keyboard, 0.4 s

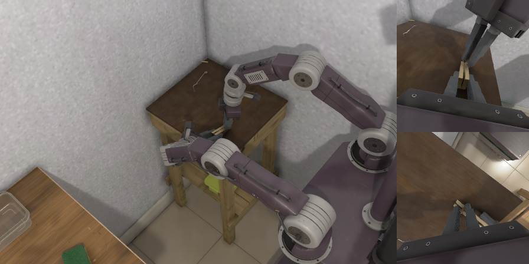R 14 1257 1070, -14 99 9, 9 10 -99, 15. L -30 1271 1028, 55 50 67, 77 0 -63, 21. Camera 2053, -6 77 63, 100 8 0

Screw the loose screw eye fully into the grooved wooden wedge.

R> s1 i7 q44 l3 L> x20
